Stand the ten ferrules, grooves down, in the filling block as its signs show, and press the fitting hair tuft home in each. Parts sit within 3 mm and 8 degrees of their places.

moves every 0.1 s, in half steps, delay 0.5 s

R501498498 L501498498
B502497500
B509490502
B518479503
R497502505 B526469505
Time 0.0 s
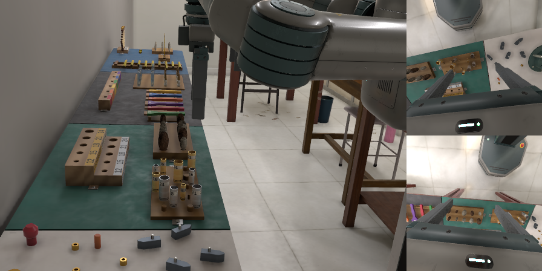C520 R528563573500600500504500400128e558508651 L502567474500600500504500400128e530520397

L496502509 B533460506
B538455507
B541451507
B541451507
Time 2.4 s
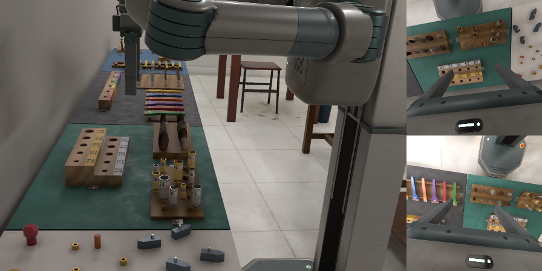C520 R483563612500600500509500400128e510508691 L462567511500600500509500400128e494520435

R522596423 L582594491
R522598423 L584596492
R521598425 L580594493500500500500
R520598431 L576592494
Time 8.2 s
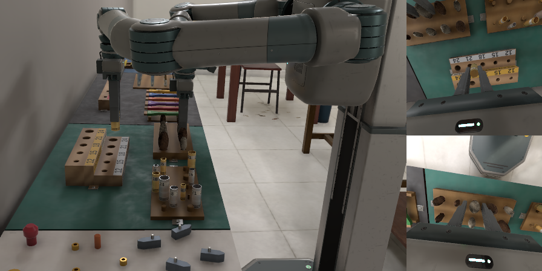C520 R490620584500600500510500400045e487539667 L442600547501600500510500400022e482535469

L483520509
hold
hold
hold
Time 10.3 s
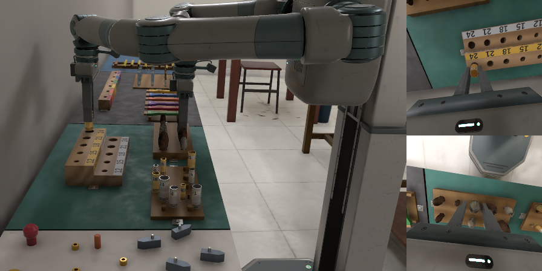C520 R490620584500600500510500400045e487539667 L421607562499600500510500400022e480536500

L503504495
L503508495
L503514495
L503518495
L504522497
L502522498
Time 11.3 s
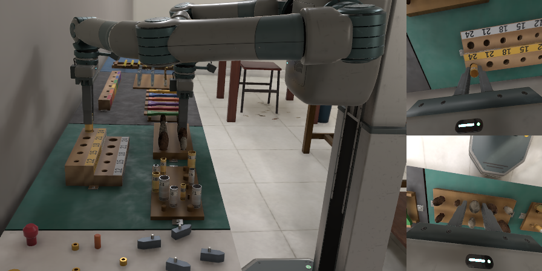C520 R490620584500600500510500400045e487539667 L421609562499600500510500400022e480537499

hold
hold
R502498498500500500460 L503500495498500500513
R502498498500500500460
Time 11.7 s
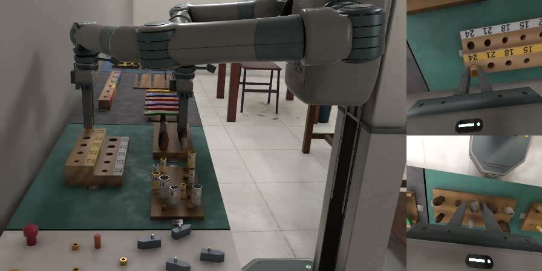C520 R490620584500600500510500400045e487539667 L421613562500600500510500400022e481539500

R502498498500500500460 L502498498500500500500
R502498500500500500490 L502496500
R502494500500500500490 L502490500
R502484500500500500490 L504484499
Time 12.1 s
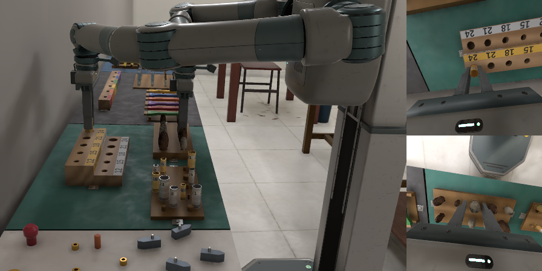C520 R490620584500600500510500400043e487539667 L421613561500600500510500400035e481539500

R502470498500500500490 L504470499
R502454498 L504456497
R491440506e502456510 L518446486
R470428522 L542446464
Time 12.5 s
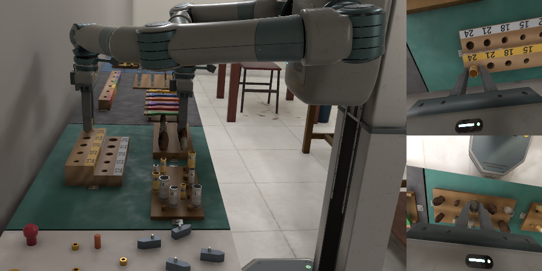C520 R490620584500600500510500400024e487539667 L421613561500600500510500400035e481539500

R440426538 L570456440
R413432547 L594470424
R393444546 L609484417
R377452539 L618492415
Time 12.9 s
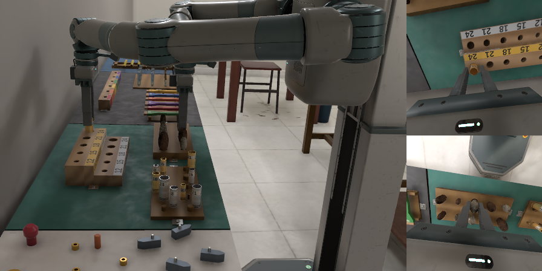C520 R490615584500600500510500400024e487537667 L421608561500600500510500400035e480537499

R370458520 L623498418
R366462501e475476466 L626500424
R370466478 L629502429
R372468457 L632504435
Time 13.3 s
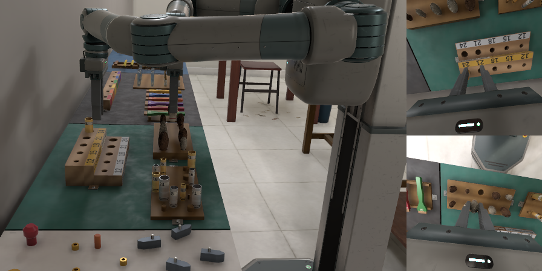C520 R480604590500600500510500400024e490528672 L432602552499600500510500400035e480534484

R380468437 L636506442
R387470419 L639508450
R397474405 L643510459
R405478396 L642512467
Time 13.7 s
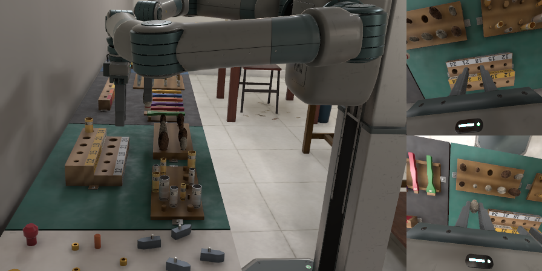C520 R458597593501600500510500400024e490524673 L451601540498600500510501400035e483535462

R417482393501500504500 L636516479
R430490399 L624520489
R448500418 L597524496
R469514445 L565528500
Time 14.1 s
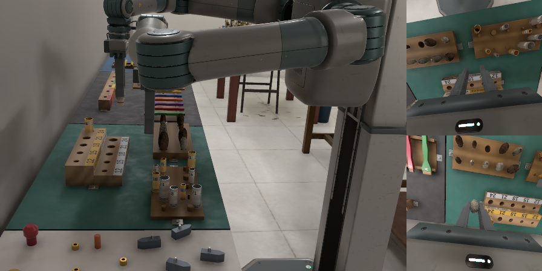C520 R439592583501600500510500400024e482522659 L473602531499600500510501400035e488537448

R484518470 L537524501
hold
R499504496
hold
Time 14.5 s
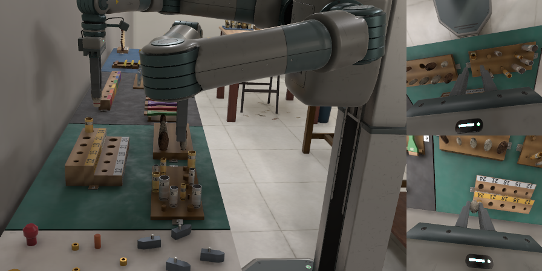C520 R424590566501600500510500400024e472521635 L495606527499600500510501401035e491541443

hold
hold
hold
hold
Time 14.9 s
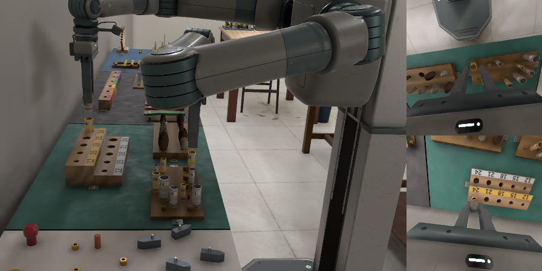C520 R421592562500600500510500400026e471522631 L500609527500600500510500400035e491544443

L500500502
hold
hold
L500500502
hold
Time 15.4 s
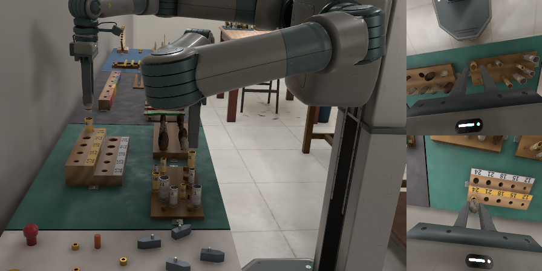C520 R421593562500600500510500400028e471522631 L500609527500600500510500400035e491544443

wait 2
R502504500 L504514499
R502510500 L504530499
R502512500 L502552500
R502512500 L500562500
L502556500
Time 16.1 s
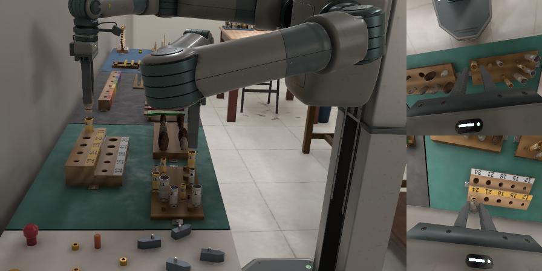C520 R422593562500600500510500400028e471522631 L499609527500600500510500400035e491544444

L502542500
hold
hold
hold
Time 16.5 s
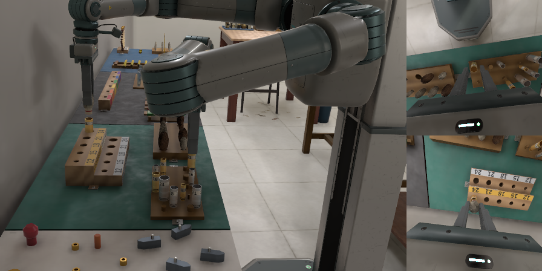C520 R421594562500600500510500400028e471523631 L500615527500600500510500400035e492547443

hold
R502502502
R503508504
R503516504
